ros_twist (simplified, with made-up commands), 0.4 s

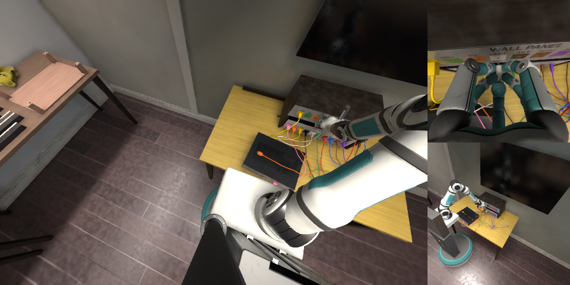R 617 -202 956, 65 -5 -76, -66 -55 -52, 21, tips 0 -22 146, 22 -7 147, 10 8 144, 12 -17 93, -8 -5 142. Base. Camera -1 209 1637, 39 16 -91, 37 -93 0

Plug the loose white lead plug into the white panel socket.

twist: {linear: {x: 0.018, y: -0.001, z: 0.000}, angular: {x: 0.00, y: 0.00, z: 0.00}}
gripper: {position: 0.006}
thumb: {thumb_x: 0.000, thumb_y: 0.000, thumb_z: 0.000}
index: {index_x: 0.000, index_y: 0.000, index_z: 0.000}
middle: {middle_x: 0.000, middle_y: 0.000, middle_z: 0.000}
ring: {ring_x: 0.000, ring_y: 0.000, ring_z: 0.000}
little: {little_x: 0.000, little_y: 0.000, little_z: 0.000}
cmd_vel: {linear: {x: 0.000, y: 0.000}, angular: {z: 0.000}}
